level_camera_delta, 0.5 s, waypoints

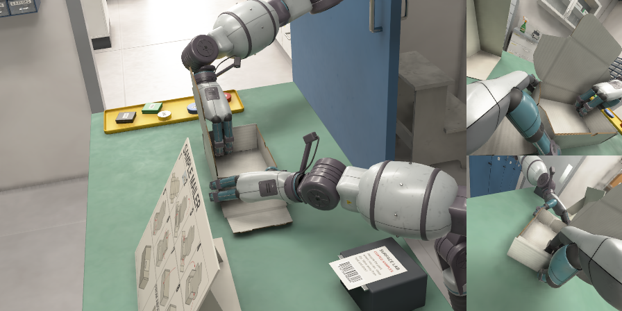R -100 788 1415, 0 100 -6, 18 -6 -98, 16, tips 22 39 153, 31 75 154, 6 76 154. L -38 782 1224, -21 48 85, 97 0 24, 119, tips 21 20 147, 29 -141 144, 6 -140 149. Base. Camera 1675, -5 50 86, 100 9 0

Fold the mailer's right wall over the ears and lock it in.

R499500501493500498484t504537486i498479492m500489496 L500501502500501499500t499484504i501505502m499517503 B500500500
